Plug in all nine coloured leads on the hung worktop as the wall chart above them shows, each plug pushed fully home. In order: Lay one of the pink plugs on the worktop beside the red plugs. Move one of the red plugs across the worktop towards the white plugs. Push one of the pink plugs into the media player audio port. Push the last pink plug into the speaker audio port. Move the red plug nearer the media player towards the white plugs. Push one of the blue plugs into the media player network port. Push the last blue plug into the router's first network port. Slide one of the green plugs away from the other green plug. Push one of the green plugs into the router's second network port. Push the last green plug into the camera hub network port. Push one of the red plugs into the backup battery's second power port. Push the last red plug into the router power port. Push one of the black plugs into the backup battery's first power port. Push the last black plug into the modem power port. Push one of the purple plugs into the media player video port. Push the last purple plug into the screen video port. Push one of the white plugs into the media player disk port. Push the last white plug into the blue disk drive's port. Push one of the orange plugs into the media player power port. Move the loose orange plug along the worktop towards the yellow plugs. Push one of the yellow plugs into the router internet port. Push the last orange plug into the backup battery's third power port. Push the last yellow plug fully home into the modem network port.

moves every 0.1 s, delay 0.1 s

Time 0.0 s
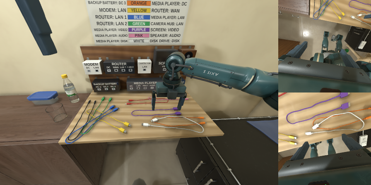C534 R532580335500600500600500501110e597534298 L449509290499600500600501501110e401481239 E500533

hold
R500498500 L500498500
R500494500e500493500 L500494500e500493500
R500487500e500486500 L500487500e500486500
R500481500e500481500 L500481500e500481500
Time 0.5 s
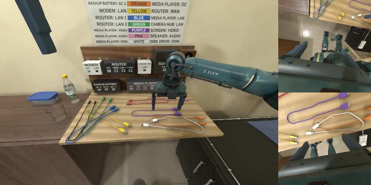C534 R532580335500600500600500501110e597535298 L449509290499600500600501500110e401482239 E500533

R500476500e500478500 L500476500e501479500
R500473500e500477500 L500474500e502477500
R500475500e500477500 L500475500e501478500
R500478500e500479500 L500478500e500479500
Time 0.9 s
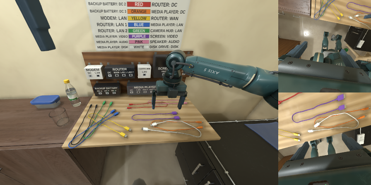C534 R532578335501600500600499501110e597535298 L449508290499600500600501501110e401481239 E500533

R500479500e500479500 L500479500e500479500
R500481500e500480500 L500481500e499480500
R500480500e500479500 L500480500e499479500
R500479500e500479500 L500479500e500478500
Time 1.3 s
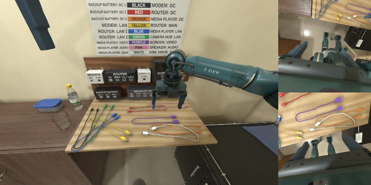C534 R532578335501600500600499501110e597535298 L449508290499600500600501501110e401481240 E500533

R500479500e500478500 L500478500e500478500
R500478500e500478500 L500478500e500478500
R500479500e500479500 L500479500e500479500
R500479500e500479500 L500480500e500479500
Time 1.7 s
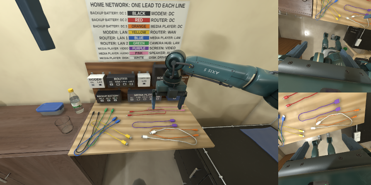C534 R532578335501600500600499501110e597535298 L449508290499600500600501501110e401481240 E500533

R500479500e500479500 L500479500e500479500
R500482500e500480500 L500482500e499480500
R500488500e501484500 L500487500e497482500
R500494500
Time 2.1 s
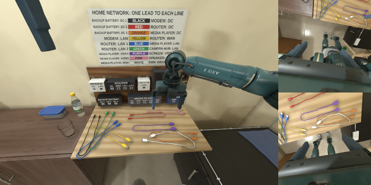C534 R532579335501600500600499501110e597534298 L449508290499600500600501501110e401480240 E500533

hold
hold
hold
hold
L500499500
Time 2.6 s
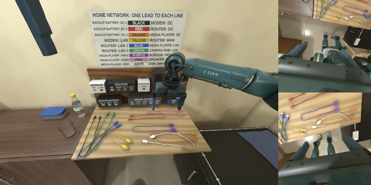C534 R532580335501600500600499501110e597535298 L449510290499600500600501501110e401481240 E500533

B506498502
B520495505
B536491508
B547488510
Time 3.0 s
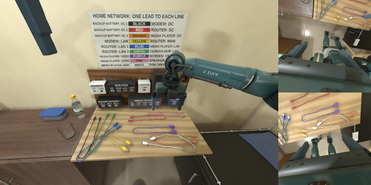C533 R532580335501600500600499501110e597535298 L449509290499600501600501501110e400481239 E500532

B552486512
B551487512
B544489510
B531492507
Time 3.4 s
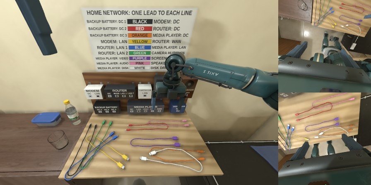C534 R532580335500600500600500501110e597535298 L449509290499600500600501501110e400481239 E500533

B515496503
hold
hold
hold
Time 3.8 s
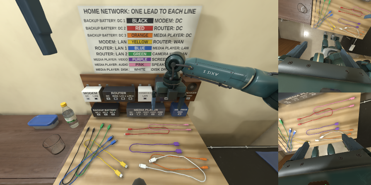C534 R532580335500600500600500501110e597535299 L449509290499600500600501501110e401481240 E500533

hold
hold
hold
hold
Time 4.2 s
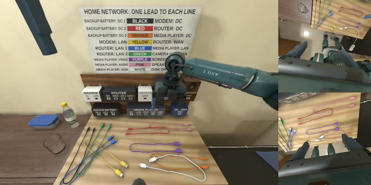C534 R532580335501600500600499501110e597535298 L449509290499600500600501501110e401481239 E500533

hold
L501501501500499499500
L501501501500497497500
L502502502501494494500
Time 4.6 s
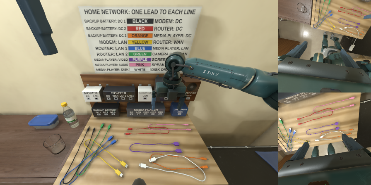C534 R532580335501600500600499501110e597535298 L449510291500600500600500502110e401481239 E500533

L503502503501492492500
L505502503501489489500
L507502504500486486500e491506491
L508501506500483483500e489507490
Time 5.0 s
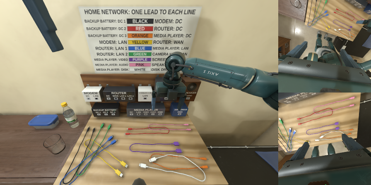C534 R532580335500600500600500501110e597535298 L451511292514599502598486515110e398483238 E500533

L509500507499481481500e487510490
L509498509498479478500e485513491
L510496511496477475500e483515490
L510492512493474471500e482517490
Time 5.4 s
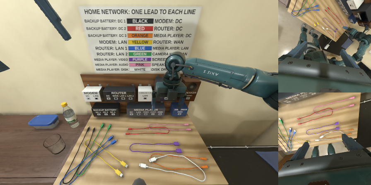C534 R532580335500600500600500501110e597535298 L455510295541591509581460542110e392487234 E500533

L509488514490472468500e481519489
L507485516487471465500e480522490
L504481519484471462500e480524491
L499478522480471460500
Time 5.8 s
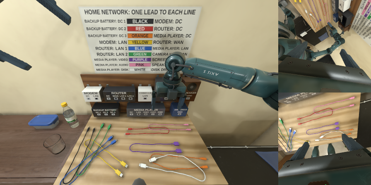C534 R532580335500600500600500501110e597535298 L458506302573565520531441575110e385495230 E500533

L494476524475472457500
L488476526471474454500
L481477530468476451500
L474482533465478449500
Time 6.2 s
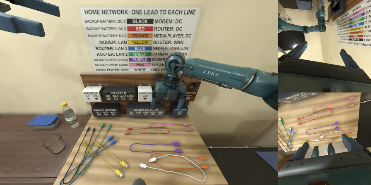C534 R532580335500600500600500501110e597535298 L455496312590521538467476591110e376507227 E500533

L469489535462481447500
L466499536459484445500
L464511538456487444500
L467524538455490444500
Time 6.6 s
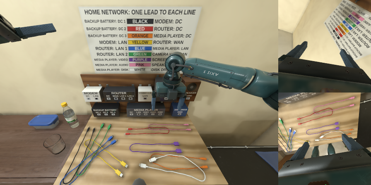C534 R532580335500600500600500501110e597535298 L442493327576481562459559569110e370522227 E500533

L472537538454492443500
L480550535453493444500
L491562530452494446500
L502570523453495450500
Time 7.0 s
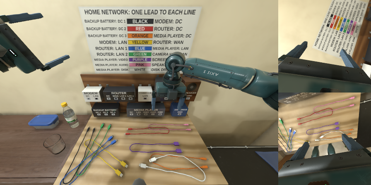C534 R532580335501600500600499501110e597535298 L432510342549479585525596509110e367539232 E500533

L511576516452494453500
L517576507453493459500e505529525
L521571498457492466500e506524523
L522566491459490473500e507520524
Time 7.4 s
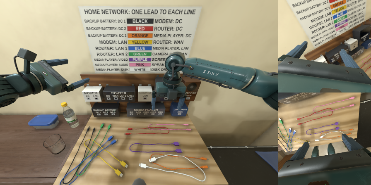C534 R532580335501600500600499501110e597534298 L437541348537513592579548461110e368551242 E500533

L520561486462489480500e508518524
L518554482465489485500e510517524
L517549477466490489500e511515524
L517544473468491493500e510511523
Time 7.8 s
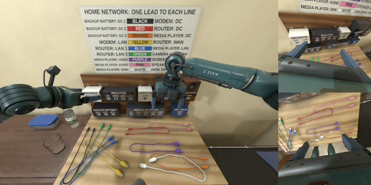C534 R532580335501600500600499501110e597535298 L445566341533550580593500463110e371560252 E500533

L515540470471491497500e510508523
L512534468474491500500
L509528467476492502500
L506523468478493504500
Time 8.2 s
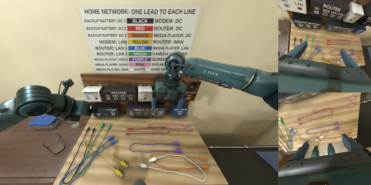C534 R532580335501600500600499501110e597534298 L451580330527575560596484477110e375564261 E500533

L504519470481494506500
L502516472483494507500
L499512475486495507500
L497509477488496507500
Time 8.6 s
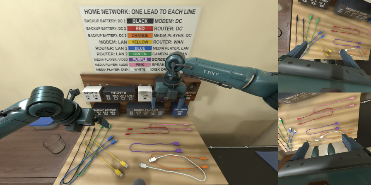C534 R532580335501600500600499501110e597534298 L453589316515592537599487493110e380566269 E500533

L497506480490496507500
L497504484492497507500
L497503487494498506500
L497502491496498504500
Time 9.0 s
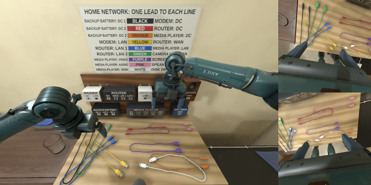C534 R532580335501600500600499501110e597534298 L452592308504597524600496499110e383567274 E500533

L498501494497499503500
L499501496
hold
hold
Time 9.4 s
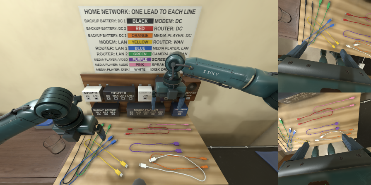C534 R532580335501600500600499501110e597534298 L451592306500598521600500500110e384567275 E500533

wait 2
R498501499500501501500
R494501498499502504500
R489502496498503507500
R485502494497504509500e504502498
